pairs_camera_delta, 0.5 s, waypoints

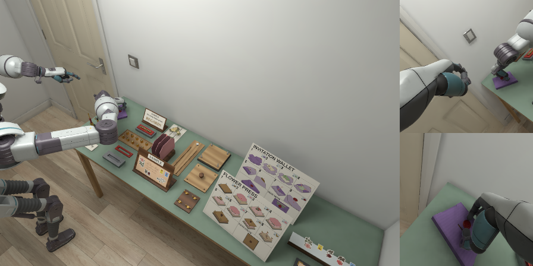R -619 -165 2106, -4 69 73, 63 -55 55, 14, tips 24 34 133, 26 83 135, 8 54 93. L -910 -345 1877, 18 47 86, -77 62 -17, 0, tips 45 -96 117, 40 -136 150, 8 -50 80. Base. Camera 1466, 4 -68 -73

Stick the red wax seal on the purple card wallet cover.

R: position x=-1 y=-2 z=-6 rotation rx=+0.0 ry=+0.0 rz=+0.0 grip=+12 thumb thumb_x=+0 thumb_y=-9 thumb_z=+1 index index_x=-2 index_y=+11 index_z=+2 middle middle_x=+0 middle_y=+0 middle_z=+0 | L: position x=+0 y=+0 z=+0 thumb thumb_x=+0 thumb_y=+0 thumb_z=+0 index index_x=+0 index_y=+1 index_z=+0 middle middle_x=+0 middle_y=+1 middle_z=+1 | base forward=+0 left=+0 turn_left=+0.0
